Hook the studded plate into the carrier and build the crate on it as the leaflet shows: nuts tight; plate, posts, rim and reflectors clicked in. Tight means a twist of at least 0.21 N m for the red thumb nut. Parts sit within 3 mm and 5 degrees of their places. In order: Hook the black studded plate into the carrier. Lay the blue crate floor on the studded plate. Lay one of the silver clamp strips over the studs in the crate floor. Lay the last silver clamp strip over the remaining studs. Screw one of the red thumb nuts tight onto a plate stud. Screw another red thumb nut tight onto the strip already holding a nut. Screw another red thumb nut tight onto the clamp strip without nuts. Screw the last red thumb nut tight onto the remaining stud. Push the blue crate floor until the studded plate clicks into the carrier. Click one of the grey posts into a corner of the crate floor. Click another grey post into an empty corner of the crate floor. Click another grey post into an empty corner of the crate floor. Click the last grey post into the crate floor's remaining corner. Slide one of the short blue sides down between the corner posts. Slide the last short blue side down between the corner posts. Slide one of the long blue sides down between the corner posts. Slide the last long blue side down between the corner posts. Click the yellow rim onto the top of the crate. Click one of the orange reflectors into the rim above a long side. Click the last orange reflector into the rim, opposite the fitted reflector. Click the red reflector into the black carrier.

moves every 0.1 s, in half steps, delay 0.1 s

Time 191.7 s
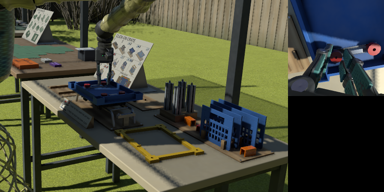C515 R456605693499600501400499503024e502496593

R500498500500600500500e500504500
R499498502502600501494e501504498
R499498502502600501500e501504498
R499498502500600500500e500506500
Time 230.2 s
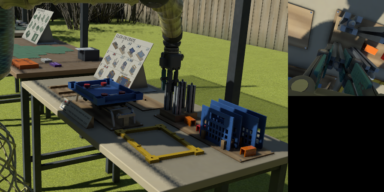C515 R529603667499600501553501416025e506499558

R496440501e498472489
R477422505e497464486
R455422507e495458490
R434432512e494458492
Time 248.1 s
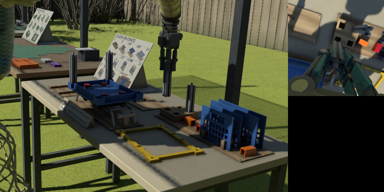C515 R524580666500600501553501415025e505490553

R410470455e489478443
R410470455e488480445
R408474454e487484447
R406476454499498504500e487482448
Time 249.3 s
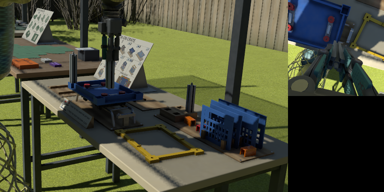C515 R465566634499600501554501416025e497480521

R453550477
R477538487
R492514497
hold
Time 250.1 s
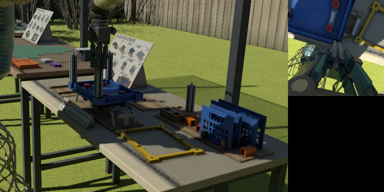C515 R458574629498600501555501416025e497483520

R502542501
R499528502
R499504502
hold
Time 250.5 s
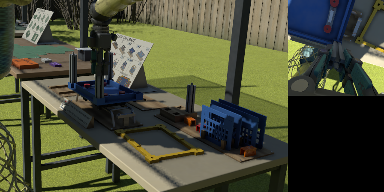C515 R458580629498600501555501416025e498486521

hold
R499500502500502500510
R499500502500502500509
hold
hold
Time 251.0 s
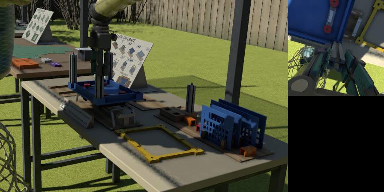C515 R458580629498600501554501416035e498486521

R500482500
R500454500
R500430500e488468481
R499418502e487470483
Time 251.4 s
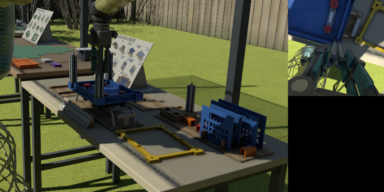C515 R458575629498600501554502416034e497484520

R516424508499500502506
R547442517
R575470527
R592498533498500499500e508504513
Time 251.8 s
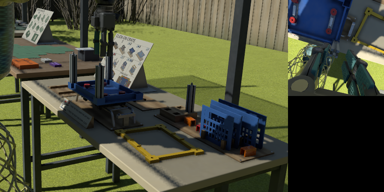C515 R463560631498600501554502416040e495477517

R598514535e512512519
R600520534e513514524
R600520534e513512530
R600520536e514512533
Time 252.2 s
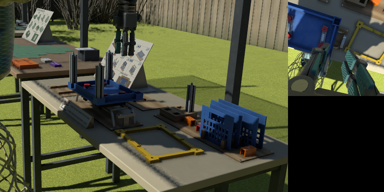C515 R484561639497600500554502416040e497479521

R602520536501500496500e514514537
R602518536e514512539
R600520534e514512543
R600518534e515514548
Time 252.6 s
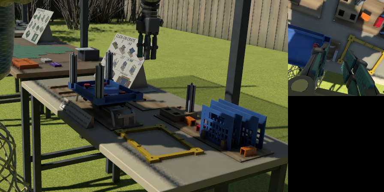C515 R506565647498600500554501416040e500481529

R600518536499500497500e514512550
R600520536e515516554
R600522536e514520556
R600524536e513520560
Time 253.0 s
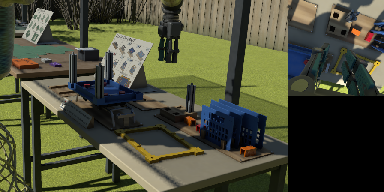C515 R528569654498600500554501416040e503484540

R595534532499500496500e512526562
R583552530e511534559
R562570522e508540548
R532580511e505540527
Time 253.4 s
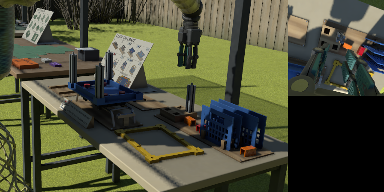C515 R548577662498600499554500416040e505490554

R509566503e503532514
R500532500e501516503
hold
hold
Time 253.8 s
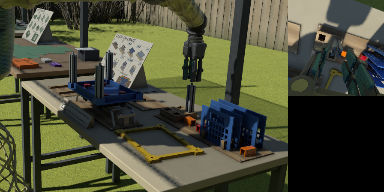C515 R553590663499600499554500416040e506497558

hold
R500520500500502500500
R503538499502502501500
R502546501
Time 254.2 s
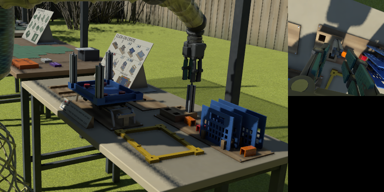C515 R553591663499600500553500415040e506497558

R500542500e500524500
R498540499e500526500
R500534500
R499520502
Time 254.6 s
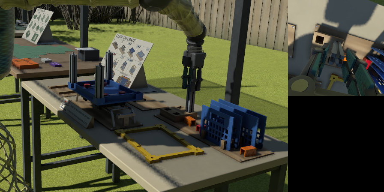C515 R553601663499600500553501415040e506503559

hold
hold
R498498499501502498460
hold
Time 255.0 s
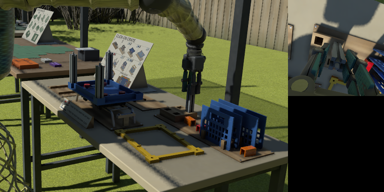C515 R553604663499600500553501415040e506504560

R500500500500500500500
hold
hold
hold
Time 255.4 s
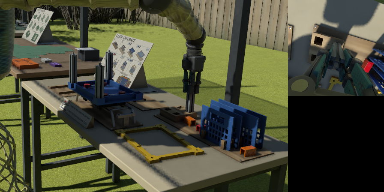C515 R553604663499600501553501415025e506504560

R499468502
R494436500e498468487
R470420496e496462469
R441424492
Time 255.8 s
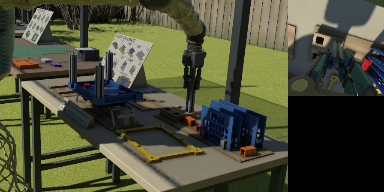C515 R553597663500600501553501415025e506500558

R421434489
R407448488e492466452
R401456486499498502500e492474457
R399458485e491472461
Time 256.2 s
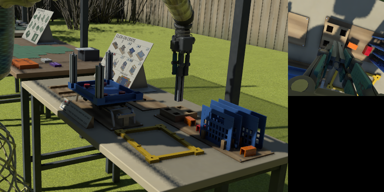C515 R537583661500600501553501415025e505491549

R397456486e490472462
R397458486e490472469
R397460486e490472473
R401468486e492480476
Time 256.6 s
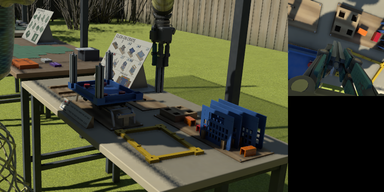C515 R515573657500600501554501416025e503485540

R417498489
R439528493
R467528497
R487510500
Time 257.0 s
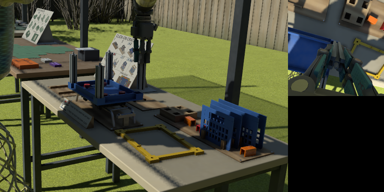C515 R497572654500600501554500416025e502482537

hold
hold
R499504502502498501500
R499512504
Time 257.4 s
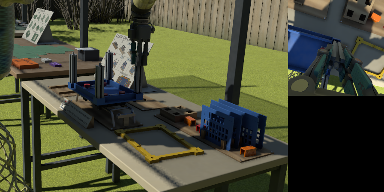C515 R496573654499600500553501416025e502483537

R499532502e504520506
R499544502e506524502
hold
hold
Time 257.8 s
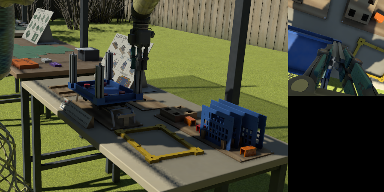C515 R496580654499600501554502416025e503486538

hold
hold
R499500502500500500510
R499498502500500500509
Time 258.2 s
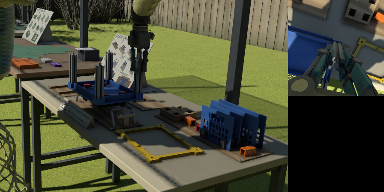C515 R496580654499600501554502416025e503486538

hold
hold
R498484499
R498456499
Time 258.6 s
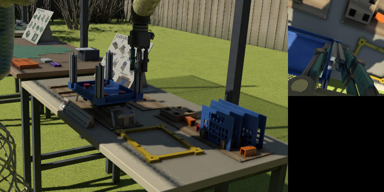C515 R496580654499600501554502416034e503486538

R500434500500496500500e493472485
R500428500500492500500e492474487
R506434494500484500490e491476484
R519446483500474500500e490482480
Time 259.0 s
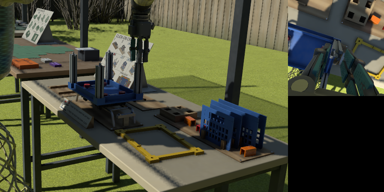C515 R496568654499600502557502418034e501481536

R536468470499468502500e491496467
R554496456497470501500e491510459
R561516448498470499500e491520454
R561518449500468500500e491522459
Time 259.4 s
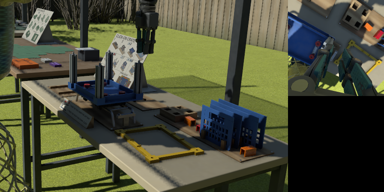C515 R503561648499600501573502432024e499480529

R558518451500466500500e491520461
R561518448499464497500e490518462
R566520445499464497500e489516464
R570520442498464499500e489518464
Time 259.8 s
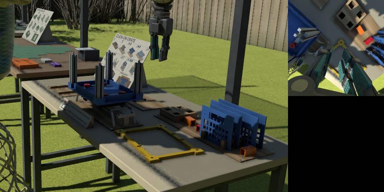C515 R517565637499600501588502453024e497484519

R567522443498464499500e490518469
R567520443500464500500e490520469
R567518443500464500500e490516473
R567518443499464497500e492516476
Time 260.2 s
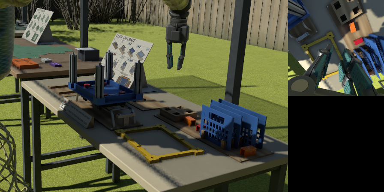C515 R533570624498600501598502479024e495489512

R567522443499464497500
R569522444501466498500
R569520444500464500500
R567518443498464499500e497518490
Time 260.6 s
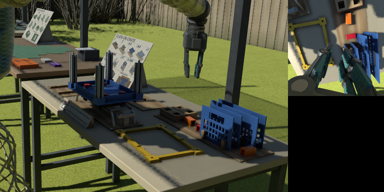C515 R549575611499600501600501506024e493492507

R563520448499464497500
R557524453499464497500
R552530457501464498500
R545544463501464498500
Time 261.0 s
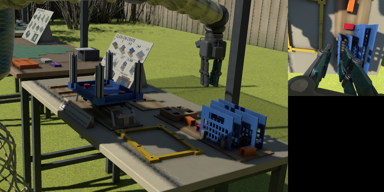C515 R563580600499600500594501533024e493495506

R534558472499470497500e506530506
R517568487499480497500
R503558497500490500500
R497526501500496500500
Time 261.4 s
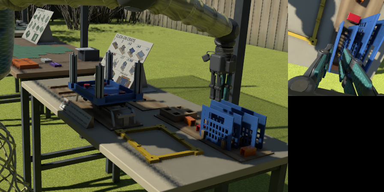C515 R571592593499600500585500553024e494500507

hold
hold
R499498502
R499502502
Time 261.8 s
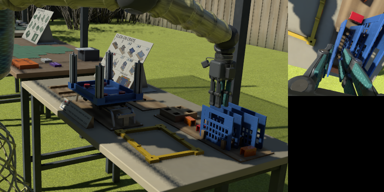C515 R570595593499600500584501554024e494501508

R497512501
R496524501501502498500
R497530501
R497532501
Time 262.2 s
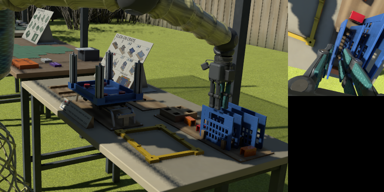C515 R570598593500600500584500554024e494502508

R499532502e502516505
R500528500e504518506
R498516499
hold
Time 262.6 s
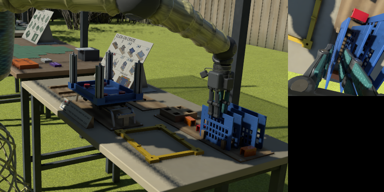C515 R570606593500600500585500553024e495505509

hold
R500496500500500500476
R500498500
hold
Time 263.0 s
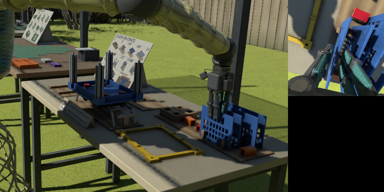C515 R570606593500600500585500553024e495505509

hold
hold
R499498502
hold
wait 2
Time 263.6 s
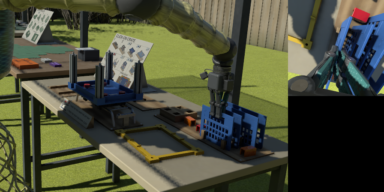C515 R570606593500600500585500553004e495505509

hold
hold
hold
R497496501
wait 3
R500468500
R497434503498502499500
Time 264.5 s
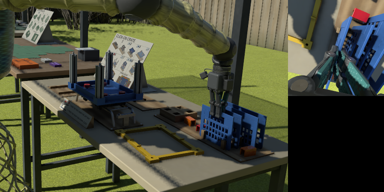C515 R570606593500600500585500553004e495505509

R480414514498512499500e491470484
R463410531500522500500e492470487
R448418545500526500500e494472492
R436430554500528500500
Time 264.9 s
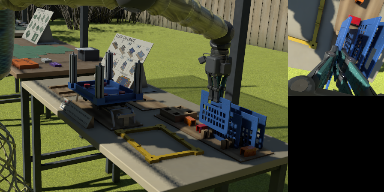C515 R566589596501600500589499546004e493499506

R429442557499526502500
R427444561501526503500
R425446562499526502500e502476511
R425446562499526502500e505478517
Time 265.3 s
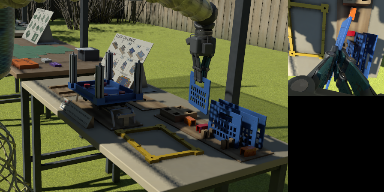C515 R552576608501600500596500527004e493492506

R425446562499524502500e506476519
R426444565502524501500e506470524
R426446565500526500500e508472526
R425446562499526502500e508470531
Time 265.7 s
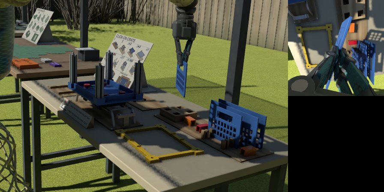C515 R535564621500600500600500509004e494486510

R425446562501524503500e509468535
R427446561501524503500e508468537
R426446563500524500500e509466541
R426446563500526500500e508464548
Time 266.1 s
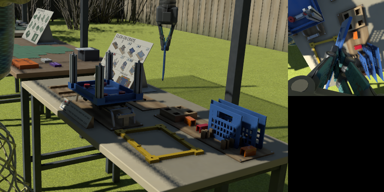C515 R519552634500600500599500489004e495480517

R424448564500526500500e508464550
R424454564501524503500e506462553
R421462565501524503500e506464560
R421468567500526500500e507466564
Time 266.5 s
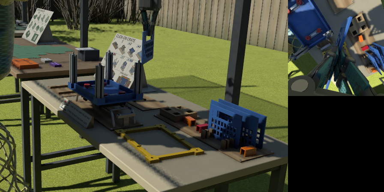C515 R502541648500600500596500471004e497471528

R420476569500526500500e507468570
R417480570502524501500e503466573
R416484570502524501500e500468577
R418488568502524501500e499472580
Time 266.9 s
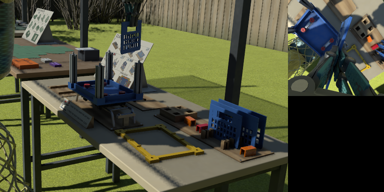C515 R484535663499600500588500453004e498464544

R418488568501524503500e496470583
R417486570502524501500e490466586
R417486570500524500500e487468589
R417488570500526500500e483468589
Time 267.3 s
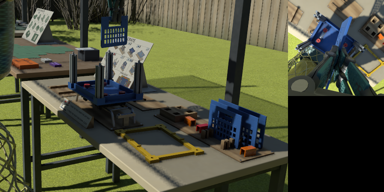C515 R466532677499600500578501437004e496456562

R417494570502528501500e480470591
R421506565502530501500e480476586
R439534552502528501500e486494574
R460556535502522501500e493510555
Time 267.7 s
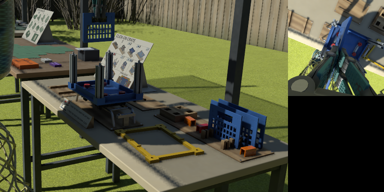C515 R447531692499600500563500422004e492450583

R481542517502512501500e498512529
R497514503
hold
hold
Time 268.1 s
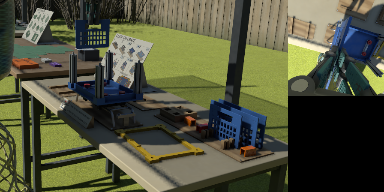C515 R442539697499600500554501416004e491451590

hold
hold
R500502500
hold
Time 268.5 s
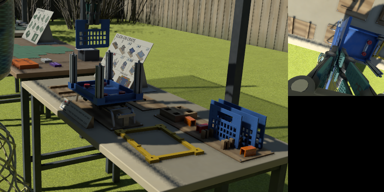C515 R442539697499600501554501416004e491451590

hold
R500500500
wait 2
R497514497
R494530494
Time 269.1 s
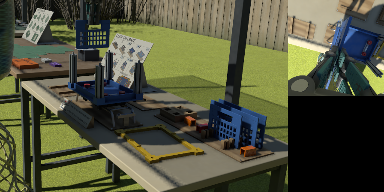C515 R442540697499600501554501416004e491451590

R495532496
R498524499e507516505
R498518499500498500500
R500514500
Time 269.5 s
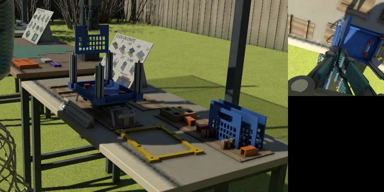C515 R441546696499600501554501416004e492454591

R500508500
hold
hold
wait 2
R498498499
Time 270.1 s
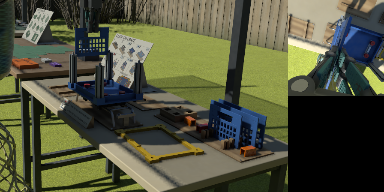C515 R441548696499600501555501416004e492455592

hold
hold
hold
R500534500
R500570500e510536519
